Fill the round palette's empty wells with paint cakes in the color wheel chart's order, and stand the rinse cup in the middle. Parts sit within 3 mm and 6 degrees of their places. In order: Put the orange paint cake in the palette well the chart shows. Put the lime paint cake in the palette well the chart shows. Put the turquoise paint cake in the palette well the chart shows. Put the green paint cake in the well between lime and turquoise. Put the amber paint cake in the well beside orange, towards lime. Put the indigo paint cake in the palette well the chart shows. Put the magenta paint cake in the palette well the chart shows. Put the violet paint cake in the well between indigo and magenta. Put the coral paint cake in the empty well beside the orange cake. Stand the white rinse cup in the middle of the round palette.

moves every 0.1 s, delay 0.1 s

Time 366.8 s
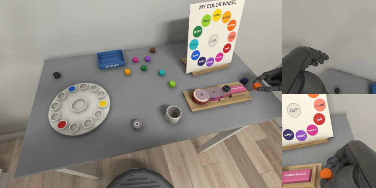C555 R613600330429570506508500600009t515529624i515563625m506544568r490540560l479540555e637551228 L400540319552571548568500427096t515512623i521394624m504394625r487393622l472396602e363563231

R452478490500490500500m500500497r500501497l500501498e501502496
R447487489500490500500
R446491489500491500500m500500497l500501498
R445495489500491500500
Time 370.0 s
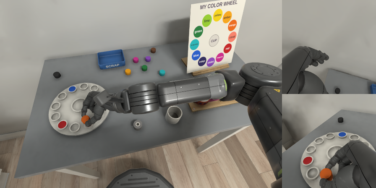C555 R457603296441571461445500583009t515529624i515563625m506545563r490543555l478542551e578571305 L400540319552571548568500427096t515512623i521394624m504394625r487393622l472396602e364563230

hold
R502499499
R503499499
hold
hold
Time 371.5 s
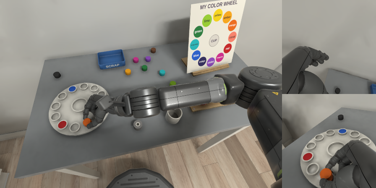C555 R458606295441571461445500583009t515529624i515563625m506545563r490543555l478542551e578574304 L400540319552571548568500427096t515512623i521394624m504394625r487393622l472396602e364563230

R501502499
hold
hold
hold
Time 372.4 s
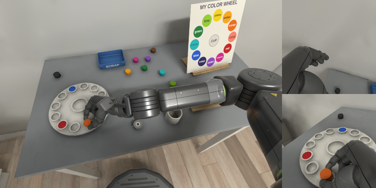C555 R458607295441571461445500583012t515528624i515565625m506545563r490543555l478542551e578574304 L400540319552571548568500427096t515512623i521394624m504394625r487393622l472396602e364563230

R502497500t500498500i500502500
R506492503500501500500t500492500i500509500m500499504r500499502l500499501
R513487506500503500500t500488500i500513500m500499506r500498506l501498505
R526486512500506500500i500510500m500500506r500498504l500499504
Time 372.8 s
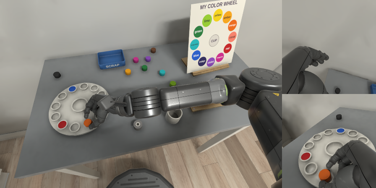C555 R459605296440571462446500584020t515523624i515571625m506544565r490543557l478541552e579574304 L400540319552571548568500427096t515512623i521394624m504394625r487393622l472396602e364563230

R537487518501508500500m500500506r500497504l500499503e535486490
R544489523501509499500m500500505r500498504l501498503
R546491524500509499500m500500504
R547494524500508499500l501499502
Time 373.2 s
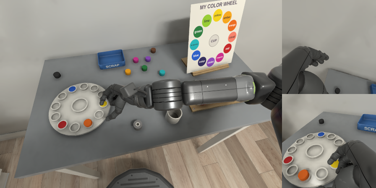C555 R474601304437572470457500590031t515515624i515578625m506544572r490539563l479539557e592569300 L400540319552571548568500427096t515512623i521394624m504394625r487393622l472396602e364563230

R546495523500507499500r500500502l500500501
R547496524500507499500m500500501l500501501e538483474
R547497524501507500500r500501501e535483472
R547498524501506500500r500501501l500501501
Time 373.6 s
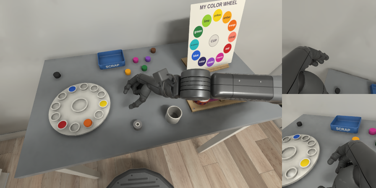C555 R493599314435572477467500594031t515515624i515578625m506544574r490539565l479539558e609563290 L400540319552571548568500427096t515512623i521394624m504394625r487393622l472396602e364563231

R547499524500506499500
R546500524500507499500
R546501524500507499500
R546503524500507499500
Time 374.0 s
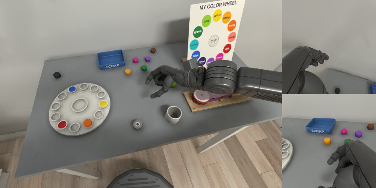C555 R512599325433573484476500597031t515515624i515578625m506544574r490540566l478539559e621558278 L400540319552571548568500427096t515512623i521394624m504394625r487393622l472396602e364563231

R547503524500508499500
R545505523500509499500e513494479
R540508521500510499500e510495483
R529511516500507499500
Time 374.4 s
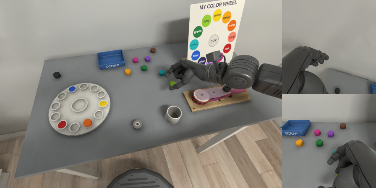C555 R531601335433574491488500599031t515515624i515578625m506544574r490540566l478539559e627555268 L400540319552571548568500427096t515512623i521394624m504394625r487393622l472396602e363563231

R518511510500505499500
R509507505
R503502501
hold
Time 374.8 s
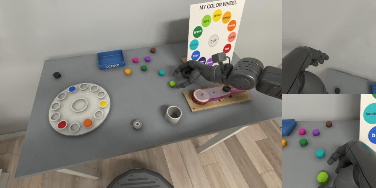C555 R538605340433574495494501600031t515515624i515578625m506544574r490540566l478539559e629555265 L400540319552571548568500427096t515512623i521394624m504394625r487393622l472396602e363563231

hold
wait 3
R499499500
hold
hold
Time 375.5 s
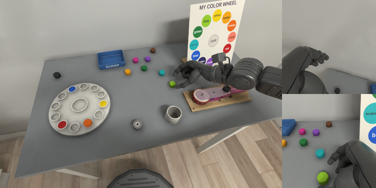C555 R537605340433574496494500600031t515515624i515578625m506544574r490540566l478539559e629555265 L400540319552571548568500427096t515512623i521394624m504394625r487393622l472396602e363563231

R500499499
hold
R499502499t501506500i500495500
R496507499501500501500t501511500i500489500
R494511498t500512500i500488500
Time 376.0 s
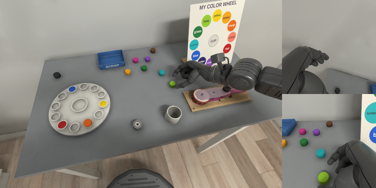C555 R537606339433574496494500600027t515517624i515576625m506544574r490540566l478539559e629556266 L400540319552571548568500427096t515512623i521394624m504394625r487393622l472396602e363563231

R495511498t500511500i500488500
R498508499t500510500i500495500
Rt500503500i500495500
Rt500501499i501496499
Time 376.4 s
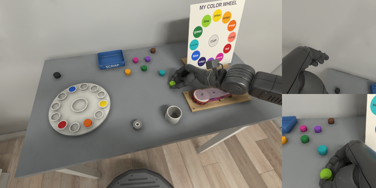C555 R535610339433574496494500600010t516529625i515565626m506544574r490540566l478539559e628558267 L400540319552571548568500427096t515512623i521394624m504394625r487393622l472396602e363563231

Rt500505498i501490497m500500498r500500498l501500499
Rt500512496i502486495m500500497r500500497l501500497
R500500500t501514496m500500497
Rt501515496i502487496m500500497r500500497l501500497
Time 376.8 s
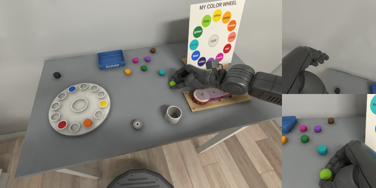C555 R535610339433574496494500600010t516528624i516562625m506544572r490540563l479539557e628558267 L400540319552571548568500427096t515512623i521394624m504394625r487393622l472396602e363563231

R497497499m500500497r500500497
R491491497t500514496m500500497l500500498
R478487494500501500500m500500497r500500497l500500498
R463486491500503500500
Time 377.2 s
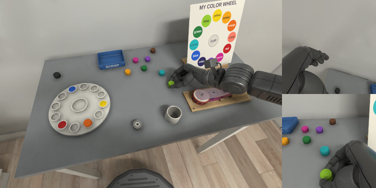C555 R532608338433574496494500600009t515529624i515562625m507544569r490540561l479539555e627558267 L400540319552571548568500427096t515512623i521394624m504394625r487393622l472396602e363563231

R454488490500504500500m500500497r500501497l500501498
R450489489501504500500e475513533
R449491488501504500500m500500497l500501498e470514535
R448492488500503500500m500500497r499501499l500501499e464514537
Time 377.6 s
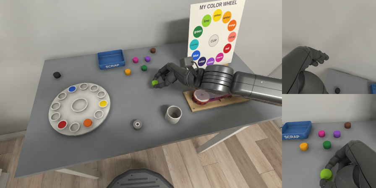C555 R513604334433574500499499600009t515529624i515563625m507544565r490541558l479540552e620563278 L400540319552571548568500427096t515512623i521394624m504394625r487393622l472396602e363563231

R448493488500503500500e459514536
R448494488500503500500e455513535
R448494488500503501500t502514496m500501499r500501499l500501499e450513532
R449495488500503500500e447511529
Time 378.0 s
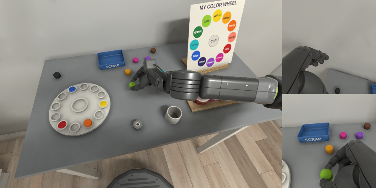C555 R488601329433574503504500600009t515529624i515563625m507544563r490542557l478541551e599570296 L400540319552571548568500427096t515512623i521394624m504394625r487393622l472396602e364563231

R449497488500504500500e444509526
R450498488500504500500e442509521
R459502490500504500500e451509514
R471506492e465509507
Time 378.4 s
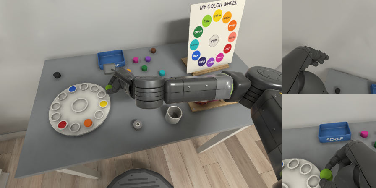C555 R470601326433574506509500600010t515529624i515563625m507545562r490542556l478542551e581573304 L400540319552571548568500427096t515512623i521394624m504394625r487393622l472396602e364563231

R484508495e480507502
hold
hold
hold
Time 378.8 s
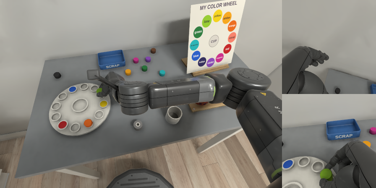C555 R464603324433574507510500599010t515529624i515563625m507545562r490542556l478542551e571575306 L401540319552571548568500427096t515512623i521394624m504394625r487393622l472396602e364563231

hold
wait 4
R502500499
R502502500
R501504500
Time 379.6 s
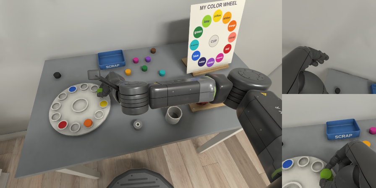C555 R464604324433574507510500599010t515529624i515563625m507545562r490542556l478542551e572576306 L400540319552571548568500427096t515512623i521394624m504394625r487393622l472396602e364563231

R501505500
R501505499
R501505499
R501504499500501500500
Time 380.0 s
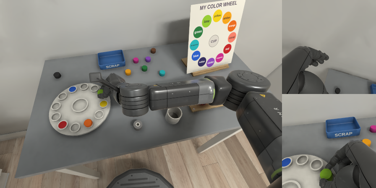C555 R464606325433574507510500599010t516529624i515563625m507545562r490542556l478542551e572577305 L400540319552571548568500427096t515512623i521394624m504394625r487393622l472396602e364563231

hold
hold
hold
Rt500508498i501492498r500501500
Rt500501500i500499500r500501500
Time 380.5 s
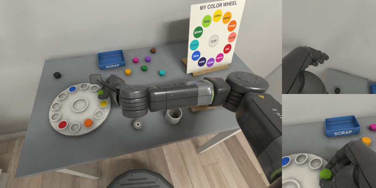C555 R464607325433574508511500599010t516529624i515563625m507545562r490542556l478542551e572578305 L400540319552571548568500427096t515512623i521394624m504394625r487393622l472396602e364563231

Rt500499500i500501500r500499500
Rt500498500i500501500r500499500
R501498499500501500500t500498500i500502500
R502497499t500498500i500502500
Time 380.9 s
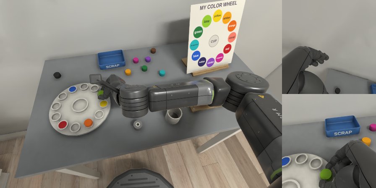C555 R464607325433574508511500599013t515527624i515565625m507545562r490542556l478542551e572578305 L400540319552571548568500427096t515512623i521394624m504394625r487393622l472396602e364563231

R506493501500501501500t500493500i500508500m500499503r500499502l500499502
R514489505501502501500t500489500i500513500m500498507r500499503l500499503
R528488511501505501500m500499508r500499507l501498506e522491498
R539491517500507501500m500499507l501499503e532491494
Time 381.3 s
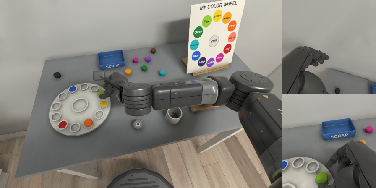C555 R470603327433573511515499599028t515517624i515577626m507543568r490540560l478541554e577576304 L400540319552571548568500427096t515512623i521394624m504394625r487393622l472396602e364563231

R546494519500508501500m499500505r500500504l500500502e538493490
R547495520500507501500r500500502l500500502e540493486
R548496521500506501500m500500502r500500502e541493483
R548497520500506501500r500500502e540492481
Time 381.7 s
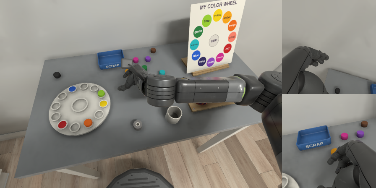C555 R486601335433573517524500597031t515515624i515579625m506543573r490540564l478540557e589574300 L400540319552571548568500427096t515512623i521394624m504394625r487393622l472396602e364563231

R548499520500506501500m500500501r500500502l500500502e538493479
R548498521501506501500e536492477
R549499520500506501500e533492476
R548501519500506501500l501499501e529492477
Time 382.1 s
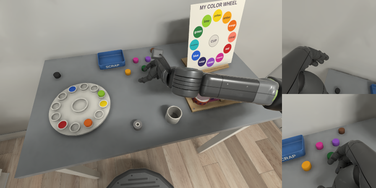C555 R506601344434572523533500595031t515515624i515579625m506543574r490540566l478540559e605570292 L400540319552571548568500427096t515512623i521394624m504394625r487393622l472396602e364563231

R547503520500507501500e525494477
R543504519501508501500e521496480
R532507514501506501500
R520510510500504500500
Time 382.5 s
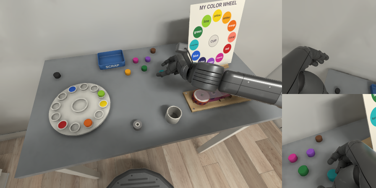C555 R525603352436571530542500591031t515515624i515579625m506543574r490540566l479539560e616567282 L400540319552571548568500427096t515512623i521394624m504394625r487393622l472396602e364563231

R509505505500502500500
hold
hold
R500499499 L501499499
hold
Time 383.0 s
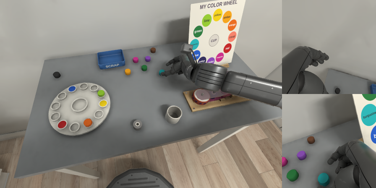C555 R528605354436571531544500590031t515515624i515579625m506543574r490540566l479539560e617568280 L400540319552571548568500427096t515512623i521394624m504394625r487393622l472396602e363563230

hold
R497505500t500506500i500494500
R494510501t500511500i500489500
R495512501t500512500i500488500
R497509501501501500500t500511500i500488500
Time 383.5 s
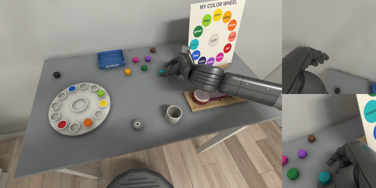C555 R527607354436571531544500590023t515520624i515573626m506543574r490540566l479539560e616570281 L400540319552571548568500427096t515512623i521394624m504394625r487393622l472396602e363563231

R499506500t500509500i500494500
Rt499503500i500494500
Rt500501499i501495498
Rt500506498i501489497m500500498r500500498l500500498
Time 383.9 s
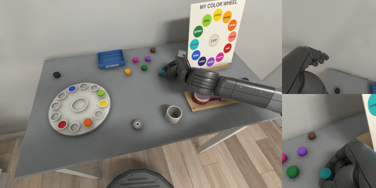C555 R526610355437570532545499589010t516529625i515565626m506543574r490540566l479539560e615572281 L400540319552571548568500427096t515512623i521394624m504394625r487393622l472396602e364563231

Rt501513496i502486495m500500497r500500497l500500497
Rt501515496m500500497l501500497
R500498499i502487496m500500497r500500497l501500497
R494493498500499500500m500500497r500500497
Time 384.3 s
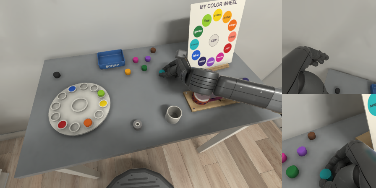C555 R526610355437570532545500589009t516528624i515562625m506543572r490540564l479539557e615572281 L400540319552571548568500427096t515512623i521394624m504394625r487393622l472396602e364563230

R486487496500498500500m500500497r500500497l500500498
R472483492500496500500m500500497r500500497l500500498e487495515
R460484489500494500500e479497521
R452485487500493500500i502486496m500500497r500501497l500501498e473500524
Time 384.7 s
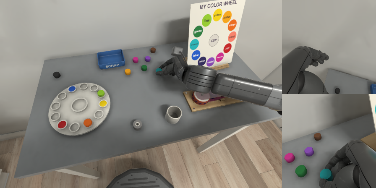C555 R520606353436571530542500591009t516529624i515562625m506544568r491540560l479539554e612571285 L400540319552571548568500427096t515512623i521394624m504394625r487393622l472396602e363563231

R451489487500493500500e469503525
R450490487500494500500m500500497l500501498e465503525
R450492486500494500500r499501499l500501499e462504523
R449492486500494500500e459503522
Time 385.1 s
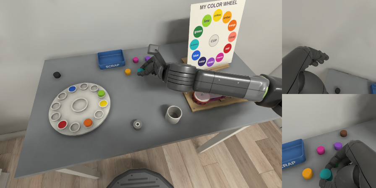C555 R499602348433571524533500594009t516528624i515562625m506544565r491541558l479540552e600571295 L400540319552571548568500427096t515512623i521394624m504394625r487393622l472396602e364563231

R450494487500495500500m500501498r499501499l500501499e458503519
R449495486500495501500e455503517
R449496486501495501500e455502514
R449498486500494500500r500502499e454502512
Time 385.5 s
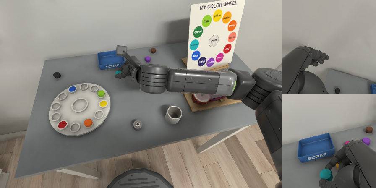C555 R475599342431571518525500597010t516528624i515562625m506545562r490542556l478541551e577573305 L400540319552571548568500427096t515512623i521394624m504394625r487393622l472396602e364563231

R450498487500494500500e455502509
R451502487500493500500e456503506
R455504488501493500500e460503503
R466508490500495501500e470504500
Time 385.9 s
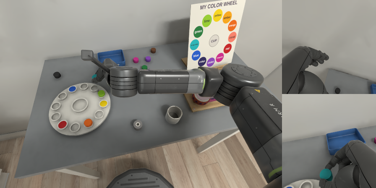C555 R456600337430571512517500599010t516528624i515562625m506545562r490543556l478542551e564574307 L400540319552571548568500427096t515512623i521394624m504394625r487393622l472396602e364563230

R478510493500497501500
R491507497
R498502498500499500500
hold
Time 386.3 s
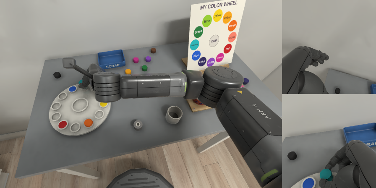C555 R445603334430571508512500599010t516528624i515562625m506545562r490543556l478542551e555576307 L401540319552571548568500427096t515512623i521394624m504394625r487393622l472396602e364563230

hold
hold
R501501499
R501503499
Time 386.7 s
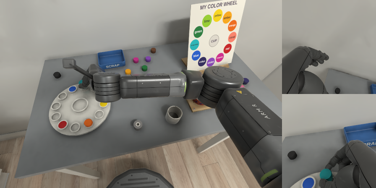C555 R445604334430571508511500599010t516528624i515562625m506545562r490543556l478542551e555576307 L401540319552571548568500427096t515512623i521394624m504394625r487393622l472396602e364563230

R501504499
R501504499
R501504499
R501504499
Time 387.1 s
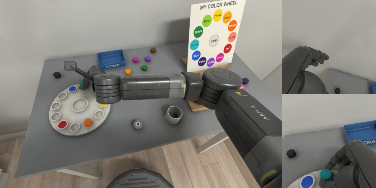C555 R445606334430571508511500599010t516528624i515562625m506545562r490543556l478542551e555577307 L401540319552571548568500427096t515512623i521394624m504394625r487393622l472396602e364563230

hold
hold
hold
Rt500508498i501493498
Rt499500500i500499500
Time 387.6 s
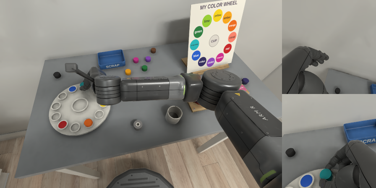C555 R445607334430571508511500599010t516528624i515562626m506545562r490543556l478542551e555578306 L401540319552571548568500427096t515512623i521394624m504394625r487393622l472396602e364563230

Rt500499500i500501500
R501499500500501500500t500498500i500501500
R501498499t501498500i500502500
R502497499t501498500i500503500
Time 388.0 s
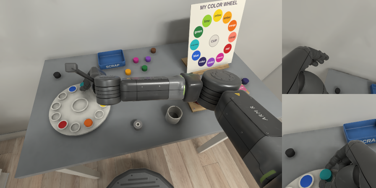C555 R445607334430571509512500599014t515526624i515564626m506545562r490543556l478541551e555578306 L401540319552571548568500427096t515512623i521394624m504394625r487393622l472396602e364563230

R506490501501501500500t500493500i500509500m500499504r500498503l500499503
R512484504501502500500t500488500i500514500r500499503
R524480509500504500500t500491500m500498508r500498506l501498506e517488503
R536479513500507500500t500495500m500499507r500499503l500499504e527487503
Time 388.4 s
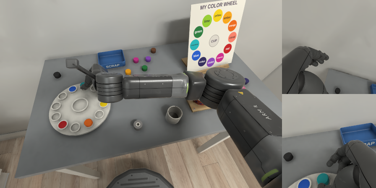C555 R448603336430571510514499599027t515517625i515576626m506544566r490542559l478540553e557576307 L401540319552571548568500427096t515512623i521394624m504394625r487393622l472396602e364563230

R545483517500508500500m500500506l500500502e534490500
R548489518500507500500m500501504r500500502l500500502e538494497
R549493520500506500500e540495494
R549497519500506500500r500500502e539496492
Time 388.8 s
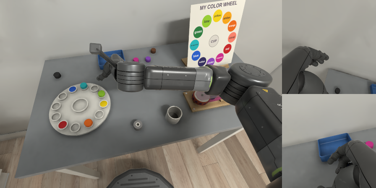C555 R467597343431571518524499597032t515515624i515579626m506543574r490541562l478540557e570572307 L401540319552571548568500427096t515512623i521394624m504394625r487393622l472396602e364563231

R549500519500506500500r500500502l501500502e539497489
R550502519500506500500r500500502e538498487
R549504518500506501500e536499485
R549507518500507500500r500499501e534500484
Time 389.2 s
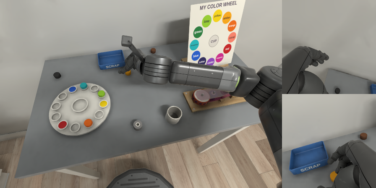C555 R487597352433571523533500594032t515515624i515579626m506543574r490541565l479539559e586571302 L400540319552571548568500427096t515512623i521394624m504394625r487393622l472396602e364563231

R547509518500508500500r500499501e529501484
R544512517500508500500e525502485
R533514514500506500500
R518513509500503500500
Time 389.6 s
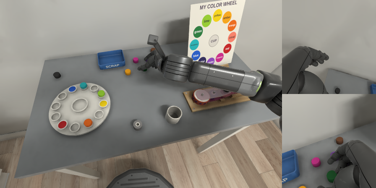C555 R507603360436571531543500590032t515515624i515579626m506543574r490540566l479539560e600572294 L400540319552571548568500427096t515512623i521394624m504394625r487393622l472396602e364563231

R508507504500502500500
R503502501
hold
hold
R498505500t500503500i500497500
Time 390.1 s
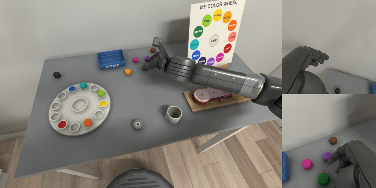C555 R509605361437571532545500589032t515515624i515579626m506543574r490540566l479539560e601573294 L400540319552571548568500427096t515512623i521394624m504394625r487393622l472396602e364563230

R495511501t500509500i500491500
R494513501t500512500i500487500
R496510500t499511500i500486500
R499505499t500511500i500493500
